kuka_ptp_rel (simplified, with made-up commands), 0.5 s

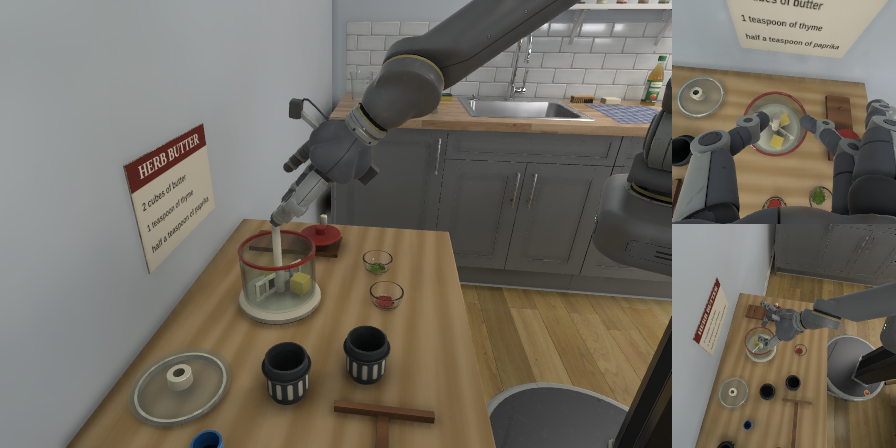R joints -77 31 -40 103 0 15 105, 608 446 187, 64 23 -74, 41 -91 7, 41, tips 0 -32 176, 30 112 168, 0 32 178, -30 112 168. Torso joints 742. Base. Camera 203 935 468, 48 -76 -45, -84 -54 0

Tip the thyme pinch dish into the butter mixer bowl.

PTP_REL {A1 13.31, A2 -12.27, A3 12.64, A4 15.08, A5 -0.09, A6 -7.91, A7 -11.98}
GRIP(77.7)
SET_thumb({thumb_x 0.0, thumb_y -6.9, thumb_z 0.2})
SET_index({index_x 0.0, index_y 9.9, index_z -8.9})
SET_middle({middle_x 0.0, middle_y 6.6, middle_z 0.1})
SET_ring({ring_x 0.0, ring_y 9.9, ring_z -8.9})
